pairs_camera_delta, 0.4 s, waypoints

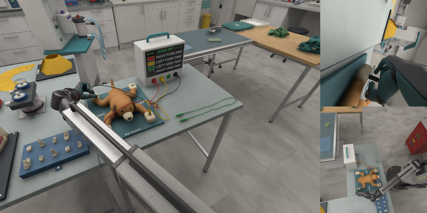R -361 -74 869, 65 -5 76, -68 -48 56, 8, tips 17 28 105, 18 67 105, 6 35 84, -9 30 76, -18 32 66. Base. Camera 1437, 0 -74 -67

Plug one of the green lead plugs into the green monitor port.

position x=-31 y=+17 z=-22 grip=-1 thumb thumb_x=+0 thumb_y=+1 thumb_z=+0 index index_x=+0 index_y=+0 index_z=+0 middle middle_x=+0 middle_y=+1 middle_z=+3 ring ring_x=+0 ring_y=+1 ring_z=+2 little little_x=+0 little_y=+0 little_z=+4 | base forward=+0 left=+0 turn_left=+0.0
